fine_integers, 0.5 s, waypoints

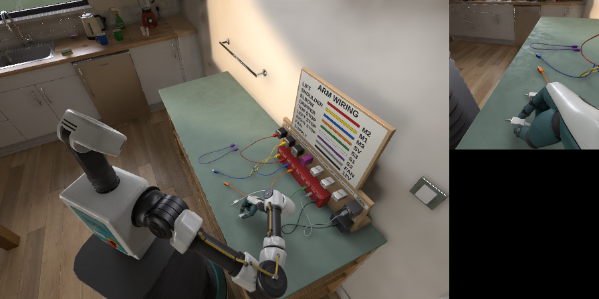R 301 -293 47, -43 40 -81, 68 73 0, 1, tips 16 35 124, 16 57 126, 7 45 63, -10 42 56, -22 41 51. Base. Camera -194 -515 1039, 60 35 -72, 45 -89 -6
30105,-29292,4744,-9322,-23629,-3003,121,1559,3495,12448,1603,5732,12632,661,4500,6301,-1012,4230,5591,-2173,4146,5099,0,0,0

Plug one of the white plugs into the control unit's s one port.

30381,-29262,4632,-9340,-23680,-2974,19,1685,5076,11919,1879,4019,12006,660,4499,6286,-1024,4244,5560,-2110,4066,5156,-2676,-921,-1
